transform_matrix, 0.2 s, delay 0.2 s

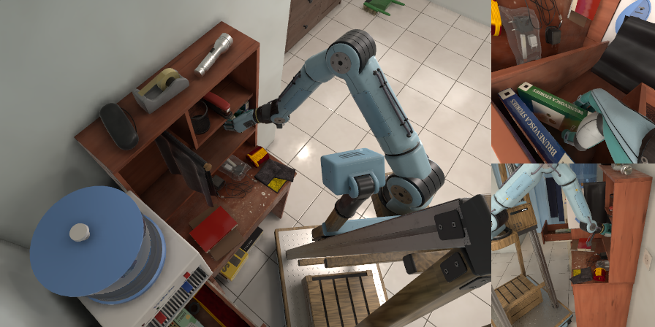R 650 477 287, 76 57 -32, -65 67 -36, 33, tips 15 23 124, 21 71 126, 4 71 125, -12 71 121, -28 74 109. Camera -136 462 1357, 46 -2 -89, -8 -100 -2
matrix: -0.006 -0.653 0.757 0.650 -0.480 0.666 0.571 0.477 -0.877 -0.360 -0.318 0.287; gripper: 0.033; thumb: 0.015 0.023 0.124; index: 0.021 0.071 0.126; middle: 0.004 0.071 0.125; ring: -0.012 0.071 0.121; little: -0.028 0.074 0.109

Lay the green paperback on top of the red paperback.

matrix: -0.045 -0.659 0.750 0.649 -0.487 0.670 0.560 0.475 -0.872 -0.340 -0.351 0.280; thumb: 0.016 0.023 0.124
